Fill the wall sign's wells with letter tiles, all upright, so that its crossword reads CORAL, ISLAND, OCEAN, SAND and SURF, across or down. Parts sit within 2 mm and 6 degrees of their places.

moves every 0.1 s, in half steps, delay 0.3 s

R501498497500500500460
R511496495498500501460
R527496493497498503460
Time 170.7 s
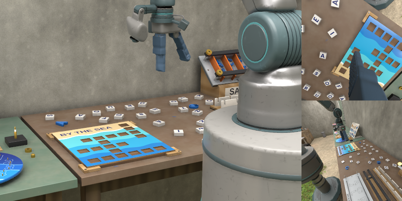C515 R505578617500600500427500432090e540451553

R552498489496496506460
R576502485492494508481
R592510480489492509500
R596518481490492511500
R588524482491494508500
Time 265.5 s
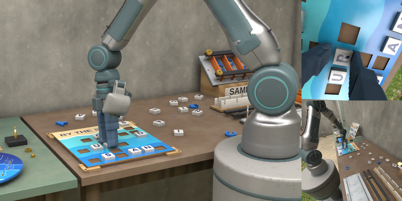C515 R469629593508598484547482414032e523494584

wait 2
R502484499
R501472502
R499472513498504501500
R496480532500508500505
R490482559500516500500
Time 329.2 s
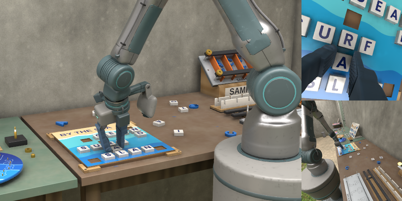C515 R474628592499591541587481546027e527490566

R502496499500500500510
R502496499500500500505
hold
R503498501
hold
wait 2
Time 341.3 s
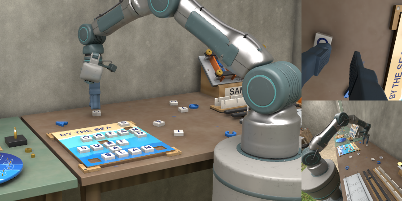C515 R449624676503598482518482403037e512529627

R501498506
hold
hold
hold
hold
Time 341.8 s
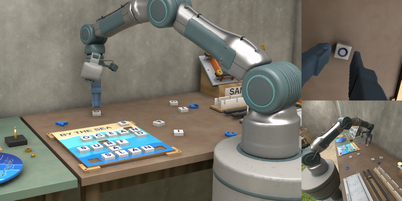C515 R448625683503599483516483403037e512534630

R500498496
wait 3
R504508498
R504520498
R502526499
R502522499
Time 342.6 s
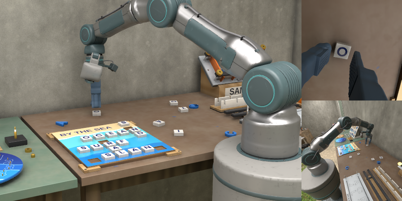C515 R448625682503599483516483403037e512534630

R501512497
R501506497
hold
hold
R502498499500500500463
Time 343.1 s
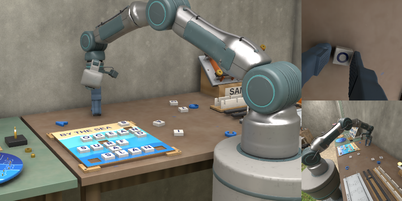C515 R448631682503599483516483403037e511536631

hold
hold
hold
hold
hold
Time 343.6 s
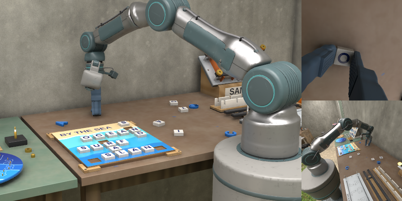C515 R448632682503598483516483403028e511536631

R502482499
R503468497500502500500
R503468488500506500500
R504476474500510500500
R507482456500518500500
R510482437500526500500
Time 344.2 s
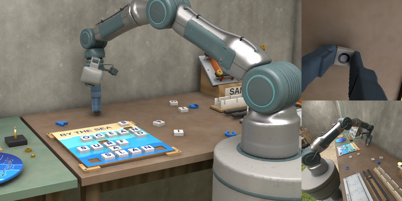C515 R448627681502599483514483402028e512533630

R513482423500534500500
R513480418500536500500
R512480416500536500500
R512484416498536501500
R512486416497538499500
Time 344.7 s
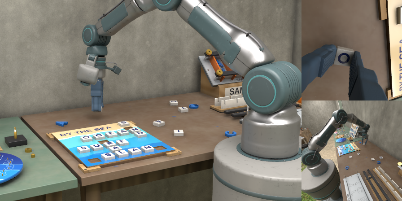C515 R450623665498599483489483402028e516517619

R512488416499538498500
R512492416500536500500
R514496416500536500500
R515498418498536501500
R513500418498536501500
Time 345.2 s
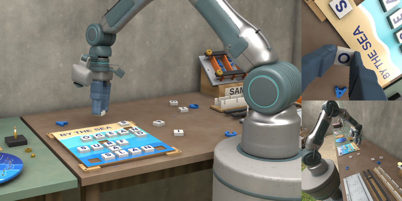C515 R453620642493599485456483412028e522503606

R514502420500538500500
R514504420500538500500
R514506422500534500500
R513508429500532500500
R511512439498528501500
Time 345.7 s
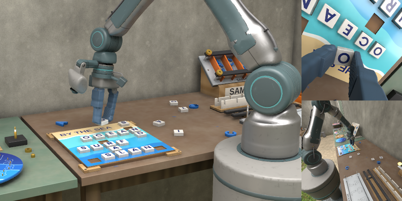C515 R456622620488599489428483433028e527495594

R509512450498522501500
R508508468500516500500
R506504482500508500500
hold
R504498498
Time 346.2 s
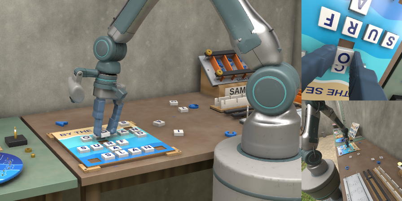C515 R458625605485599492414483452028e528492586

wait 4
R503498501
hold
hold
R503502501499502503500
R503506501500502504500
R503510501500500504500
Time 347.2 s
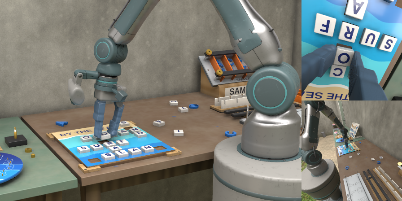C515 R459625604485599492414483452028e528492586

R502510499
R502510499
R502508499
R502506499
R503504501
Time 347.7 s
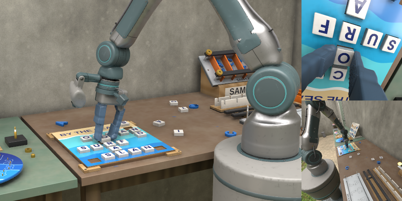C515 R459629604483598491414481453028e527493587

R503502501
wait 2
R504498498
R504498498500500500510
R502498499500500500504
hold
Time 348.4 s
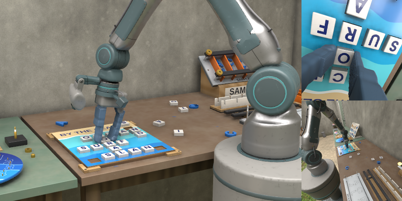C515 R458630604483598492414481453028e526493587

R505500502
hold
hold
hold
hold
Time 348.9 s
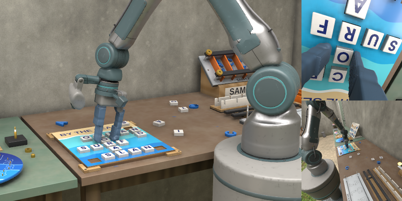C515 R458629604483598492414481453037e526493587

hold
hold
R504484498
R504472500
R511472510
R521480524500496500505
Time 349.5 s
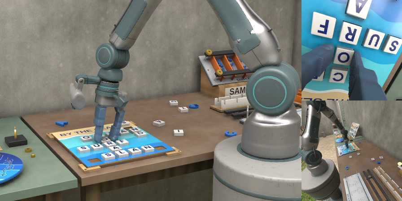C515 R459629604483598492414481453032e527493587

R538482543500492500500
R551478559500492500500
R562480569500490500500
R565484575499488498500
R568490577501488497500
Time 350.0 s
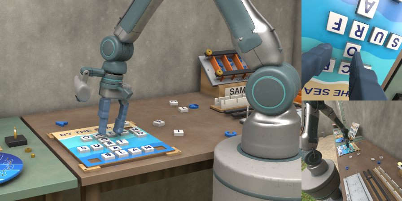C515 R464623611483598491416481450037e534489589

R571496580501488497500
R571502580501488497500
R569508579502488499500
R566512574502488499500
R563512571501490497500
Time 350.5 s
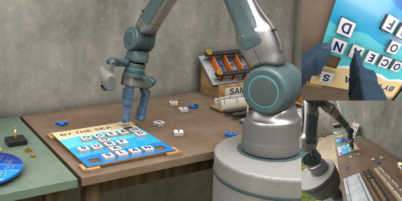C515 R482621632485598489421481441037e542488598

R553510562501492497500
R542510547501492497500
R528506529
R516502517502498499500
hold
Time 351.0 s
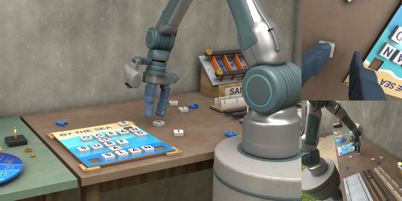C515 R498624651487598487427481434037e546491608

hold
hold
hold
hold
R499498498
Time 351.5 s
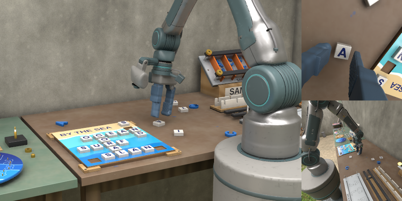C515 R501625654487598488428482432037e547491610

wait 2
R501498497
hold
R501500497
R499510498
R499520498
R500524500
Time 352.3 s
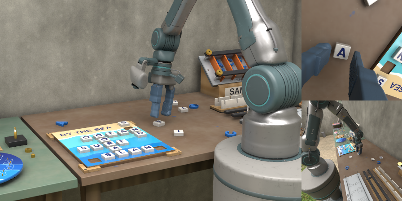C515 R501625654487598488428482432037e547492610

R502522499
R502516499
R502508499
hold
R501498497
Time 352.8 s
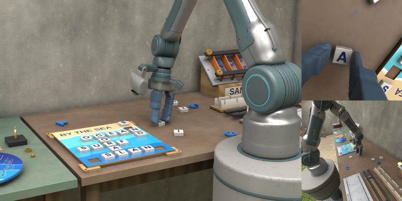C515 R501631654487598488428482432037e544494613

R501498497502500499463
hold
hold
hold
hold
